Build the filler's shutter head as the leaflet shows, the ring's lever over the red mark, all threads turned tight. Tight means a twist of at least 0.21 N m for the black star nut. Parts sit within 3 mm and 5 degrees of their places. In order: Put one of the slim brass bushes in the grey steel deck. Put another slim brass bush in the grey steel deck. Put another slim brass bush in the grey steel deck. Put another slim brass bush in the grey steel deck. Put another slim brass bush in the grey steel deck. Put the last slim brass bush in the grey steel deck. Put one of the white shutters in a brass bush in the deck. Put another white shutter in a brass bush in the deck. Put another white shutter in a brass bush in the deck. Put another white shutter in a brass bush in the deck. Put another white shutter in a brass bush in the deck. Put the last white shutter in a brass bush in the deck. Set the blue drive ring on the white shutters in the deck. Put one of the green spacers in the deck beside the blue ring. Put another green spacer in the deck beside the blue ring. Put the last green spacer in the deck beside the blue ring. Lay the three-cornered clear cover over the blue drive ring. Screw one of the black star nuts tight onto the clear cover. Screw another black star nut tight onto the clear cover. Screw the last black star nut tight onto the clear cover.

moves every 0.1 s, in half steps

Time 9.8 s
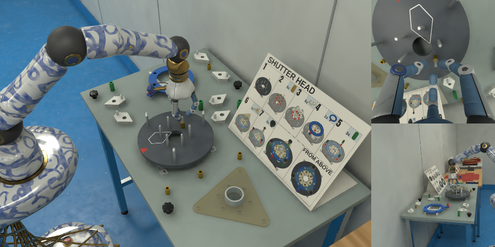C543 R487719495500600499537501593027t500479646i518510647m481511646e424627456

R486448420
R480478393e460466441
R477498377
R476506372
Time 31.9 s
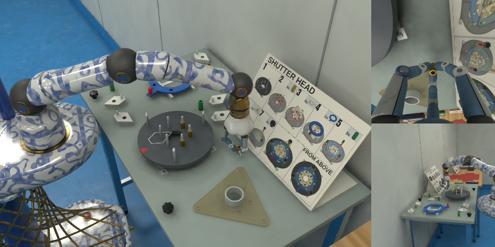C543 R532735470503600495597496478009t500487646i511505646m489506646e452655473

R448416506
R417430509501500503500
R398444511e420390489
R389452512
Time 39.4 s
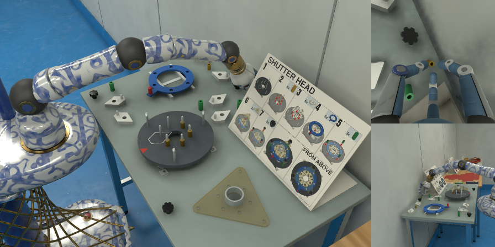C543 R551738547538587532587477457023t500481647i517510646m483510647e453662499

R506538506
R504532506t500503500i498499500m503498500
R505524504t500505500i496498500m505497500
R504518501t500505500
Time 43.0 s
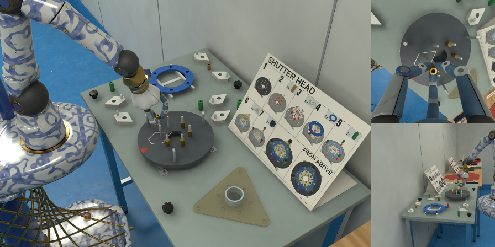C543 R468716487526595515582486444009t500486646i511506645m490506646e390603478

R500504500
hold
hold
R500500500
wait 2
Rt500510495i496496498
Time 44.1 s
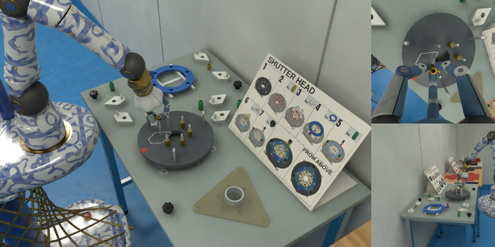C543 R469718487518597519584495445010t500486646i512506646m489506646e395604476

R502510501
R497510501t500509496
R500512500
R500514500
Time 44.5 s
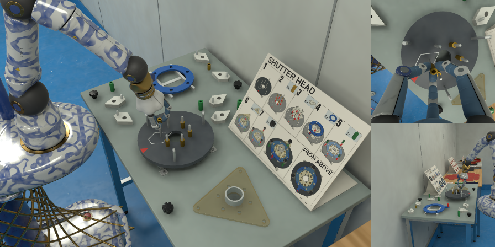C543 R469720487517597519584496445010t500487646i512506646m489506646e397605475

R500514500
R500516500t500507497i497499499m507493496
R500522500
R500528500
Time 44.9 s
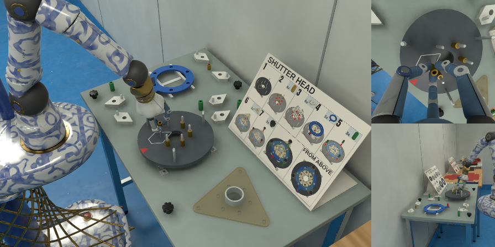C543 R468724487517597519584496445010t500488646i512505646m488506646e400606474

R503534499i496500498m508492495
R503536499
R501534498500500500500
R501528498t500509496i495500498m509492495
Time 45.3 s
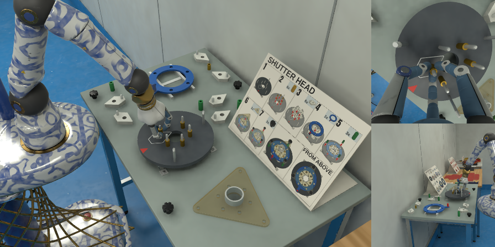C543 R468732487517597519584496445010t500487646i512505646m488506646e406608472

R501520498t500507496m507494496
R501512498t500502499i498500500m502498499
R503506499t500499500i501500500m499500500
Rt500499500i501501500m499501500
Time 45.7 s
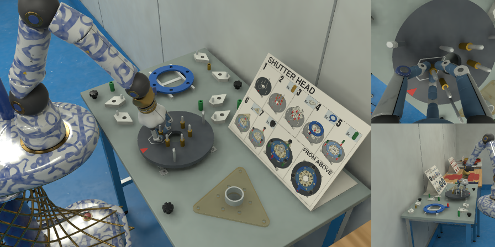C543 R469734487517597519584496445012t500486647i513505646m488506646e408609471

Rt500499500i502501500m498501500
Rt500498500i502501500m498501500
Rt500494499i505503500m495503500
Rt500494499i504503500m495503500
Rt500496500i503503501
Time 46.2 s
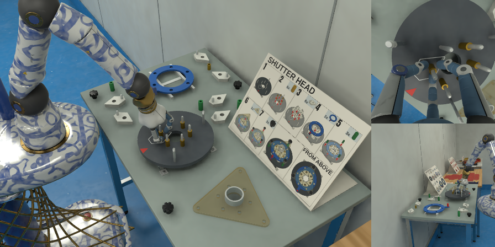C543 R469734487517597519584496445023t500480646i517508646m483508646e408609471

R498498499i502503501m498502501
R498484499m499502500
R500464500m500501500
R501434504
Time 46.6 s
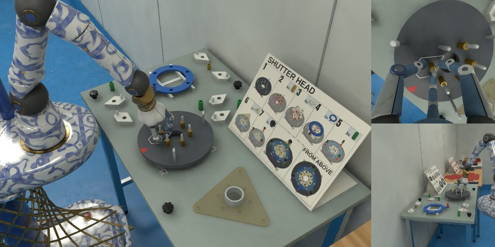C543 R469731487517597519584496445027t500478647i519510647m481510646e405608472

R505414512m500501500
R515422538500502500500
R526444569502504501500
R536476596502504501500
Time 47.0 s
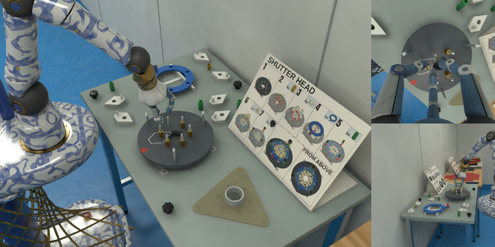C543 R472715495518597519583496444027t500478647i519511647m481511646e397605477

R542498610503504499500e544514512
R546506618503504499500
R545508620503506499500
R543508619503506499500
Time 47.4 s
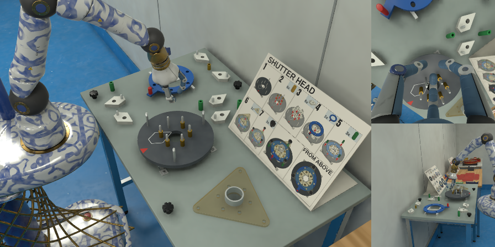C543 R481716518518597519581496441027t500478647i519511647m481511646e408609482

R544508617503506497500
R545508615503506497500
R544508617503504497500
R546510618503504497500
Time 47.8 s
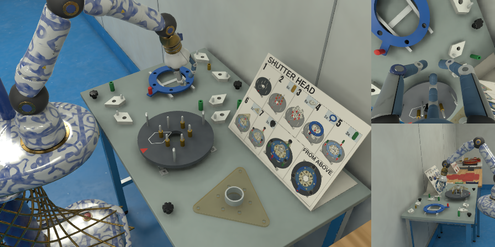C543 R491717543520596519578496438027t500478647i519511647m481511646e419616494

R546510618503506497500
R544510617503506497500
R544508617503504497500
R546508616503504497500
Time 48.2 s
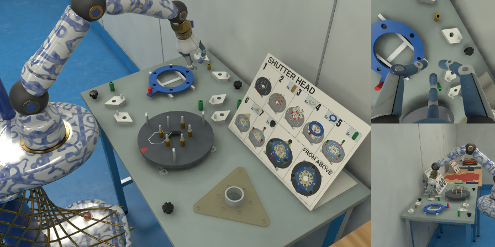C543 R500719568522596519576496435027t500478647i519511647m481511646e429628509

R545510613503506497500
R541516606503506497500
R537524592503504497500
R530538564503502499500
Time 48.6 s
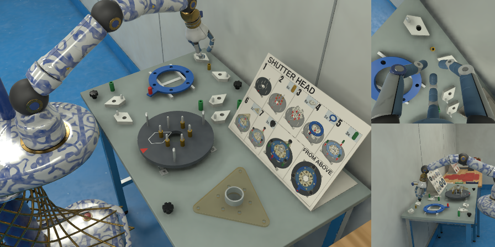C543 R509722590523595519573496432027t500478647i519511647m481511646e435647525

R521550538
R513544519
R506528506
R504514501
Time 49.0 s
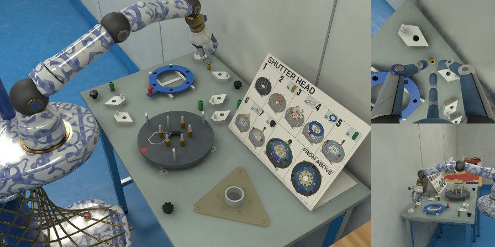C543 R512730596523595520573496432027t500478647i519511647m481511646e437658530

hold
hold
hold
hold
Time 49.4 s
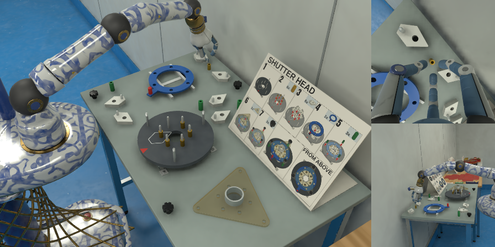C543 R512731596524595520573496432027t500478647i519511647m481511646e438658530

R503512499
R503526497
R505536497
R504540499
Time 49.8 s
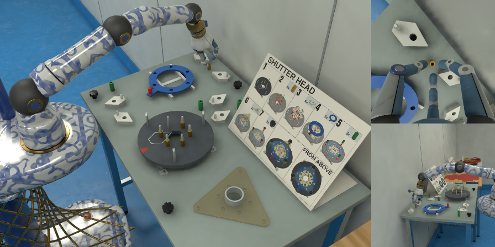C543 R513736596523595520573496432027t500478647i519511647m481511646e438661530

R506536502
R504532501t500503500i497499500m502498500
R504524501t500505500i495498500m504497500
R502518501t500505500i495497500
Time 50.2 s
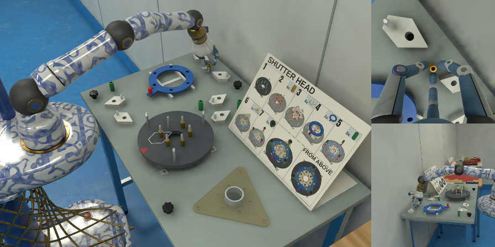C543 R514743596523595520573496432021t500482647i516509647m484509647e439666531

R501510503t500505500i495497500m504498500
Rt500505500i495497500m504498500
R500500500t500505500i495497500m504498500
Rt500503500i497498500m504497500
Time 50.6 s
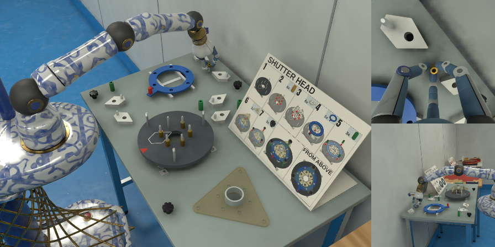C543 R514744596524595520573496432012t500486647i512507648m487508647e440667532

Rt500502498i496497497m503498498
Rt500505497i492495495m507496496
R500498500t500509495i488493492m510494493
R499484497i489494494
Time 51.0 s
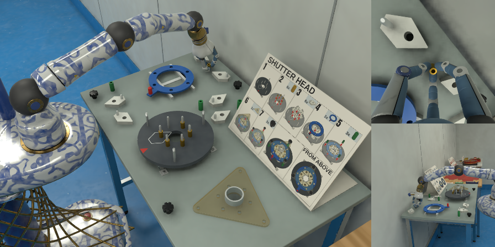C543 R514744596524595520573496432010t500487646i510506646m488507646e440667531

R496464494
R487436481m510495495e493434477
R480418464e488408460
R469422433497492501500
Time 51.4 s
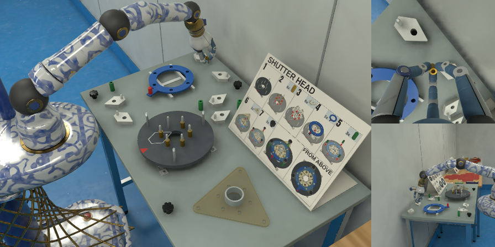C543 R511730591524595520573496432010t500487646i510506646m488507646e438654527

R461444407495484503500
R457460392494482504500
R457470385492482504500
R457474385492482504500
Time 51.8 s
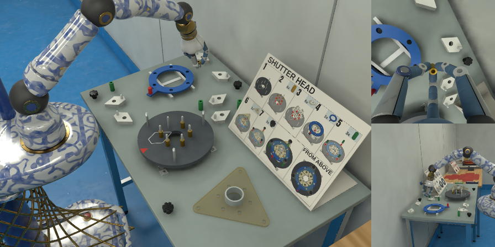C543 R502722568520596519582494442010t500487646i510507646m488507646e432632510

R457476385494482504500i491493495
R457474385494482504500
R456474383494482506500
R458476383494482506500
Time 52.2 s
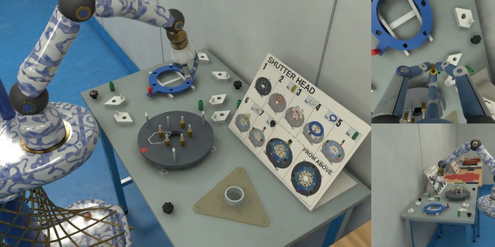C543 R492717544516597518588495454010t500487646i510506646m488507646e424619495

R458476383496482505500
R458474383496480505500
R458474383494480504500
R459476386494482504500
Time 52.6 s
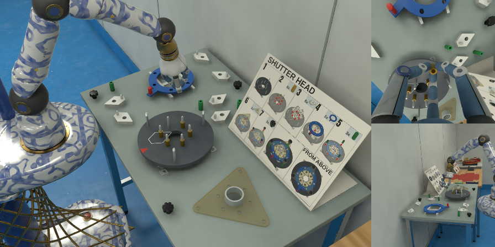C543 R484712522512598518593495465010t500487646i510506646m488507646e412611482

R459478392496484505500
R466484405496484505500e462484469
R473496422496484505500
R481520443
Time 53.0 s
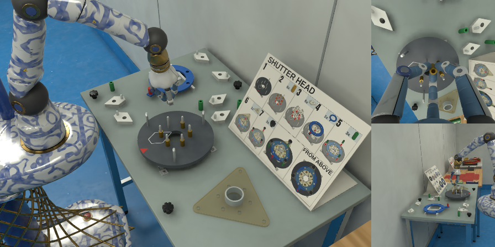C543 R476710501507598517597497477010t500487646i510506646m488507646e403607476

R488538467499496502500
R495538484
R498526493
R501512498
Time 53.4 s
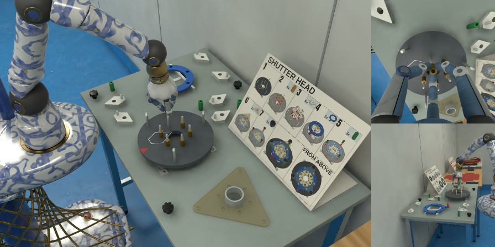C543 R475717497506598517597498478010t500487646i510506646m488507646e406608474

R500504500
hold
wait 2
R500506500503500503500
R500510500504500506500
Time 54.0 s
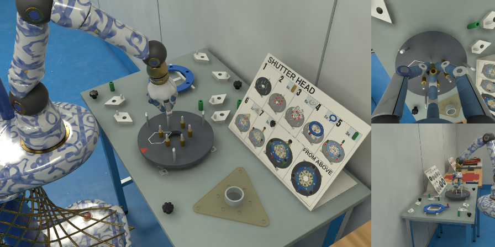C543 R475717497505598518597499478010t500487646i510506646m488507646e407608473

R501512498
R500514500i491492494
R500514500
R500514500
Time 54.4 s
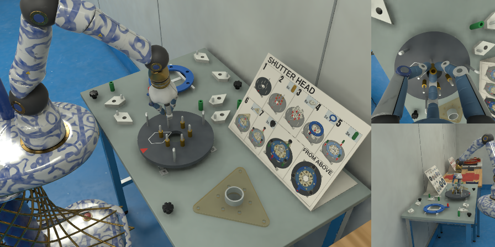C543 R475720498504598519597500478010t500487646i511506646m488507646e409609472

R500516500
R500522500
R500528500
R500532500
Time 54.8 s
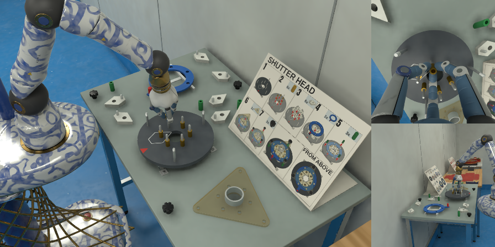C543 R475725497504598519597501478010t500487646i511506646m489507646e412611472

R500534500
R500534500
R500528500
R500520500t500507497i493495496m507496496
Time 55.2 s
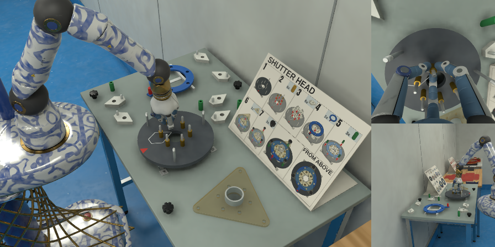C543 R475732497504598519597501478010t500487646i511506646m489507646e416613471

R500512500t500502499i498498499m502499499
Rt500499500i501500500m499500500
Rt500499500i501500500m499501500
Rt500498500i501501500m499501500
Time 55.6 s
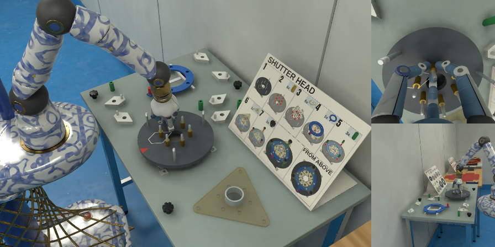C543 R475734497504598519597500478012t500486646i512506647m487507646e417614471

Rt500498500i502501500m498501500
Rt500494500i506503500m495503500
Ri506503500
Ri504503500
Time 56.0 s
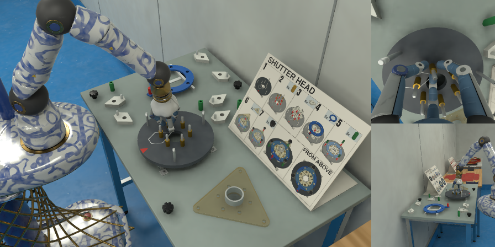C543 R475734497504598519597500478021t500481647i516508647m484509646e417614471

R500498500
R500484500
R497464501
R495436503
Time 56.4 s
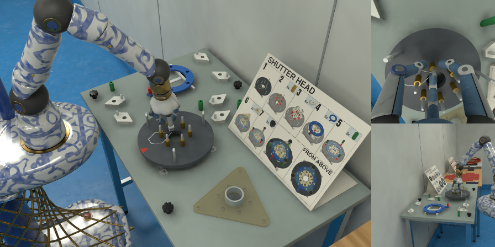C543 R475730497504598519597500478026t500479647i518510647m482510646e415613471

R491416510500496500500t500502500i498499500m502499500
R477424524498482499500t500503499i496498498m503498499
R461448542495464496500t500506498i492495497m507496497
R441478565492444493500t500501500i499499500m501500500
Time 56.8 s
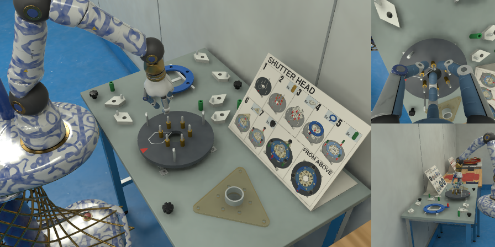C543 R470715502503598517600498491018t500482646i514508645m485509645e403607476

R423498580489430490500t500503499i496498499m504498499
R414508590488424492500t500498501i503502502m498501502
R413510592489422494500
R413510592489422494500
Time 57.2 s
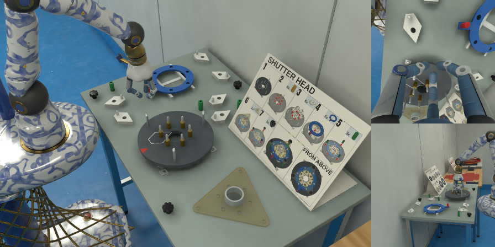C543 R455716518502599511593494537017t500483646i514508646m486508646e395604483

R413510592491422495500
R414508590490424499500
R420510583492428499500e520508517
R435514571492434499500
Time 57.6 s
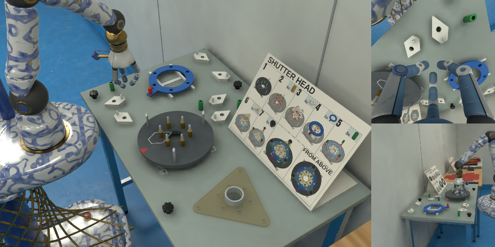C543 R437718537501600504557496582020t500482646i516509647m485509646e395604487

R449520555493444502500
R464536539497466503500
R477550524499488502500
R488546511
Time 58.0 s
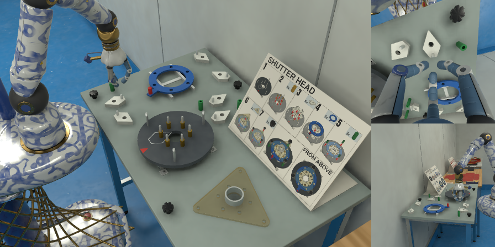C543 R427724547500600500527500596020t500482646i516509647m485509647e404608492

R496530505
R500512500
R501504498
hold
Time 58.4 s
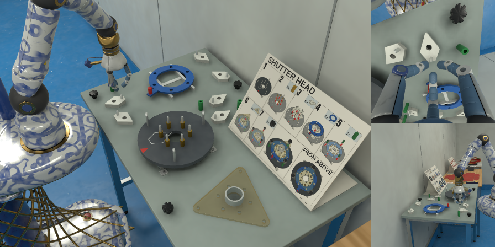C543 R426730548500600500527500596020t500482646i516509647m485509647e407609494

hold
hold
R503510499
R504524495
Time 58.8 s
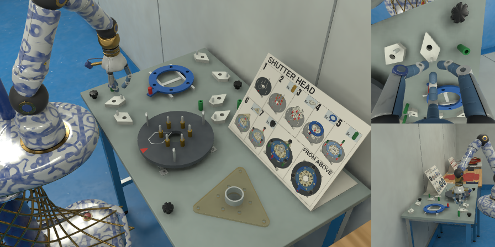C543 R426731548500600500527500596020t500482646i516509647m485509647e408610495

R504532493
R504534493
R503534497
R503530499t500502500i497498500m502499500
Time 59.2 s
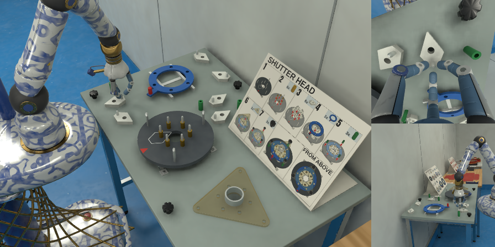C543 R427739547500600500527500596020t500482646i516509647m485509647e413613497

R500522500t500504500i495497500m504498500
R500516500t500504500m504497500
R500510500t500504500i495497500m504497500
Rt500504501i495497500m504497500
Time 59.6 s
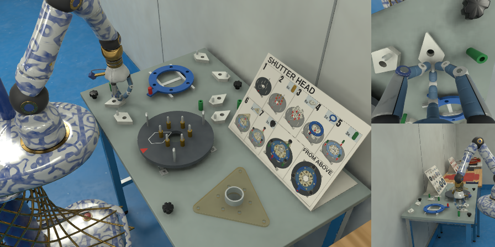C543 R427742547500600500527500596009t500487646i510506647m489506647e415614500

Rt500504501i495497500m505498500
Rt500501500i498499499m502500499
Rt500504497i493496495m507497496
Rt500508495i488493492m511493493
